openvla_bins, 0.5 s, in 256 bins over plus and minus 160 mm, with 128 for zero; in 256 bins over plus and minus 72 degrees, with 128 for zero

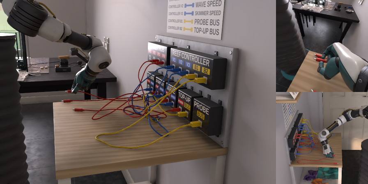R -283 6 1203, -49 87 8, -27 -24 94, 2, tips 18 34 107, 19 56 108, 7 45 63, -10 42 56, -22 41 51. Base. Camera 373, 1 -97 -26

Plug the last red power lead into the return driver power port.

152 80 169 110 168 151 0 128 128 128 128 128 128 128 128 128 128 128 128 128 128 128 128 128 128
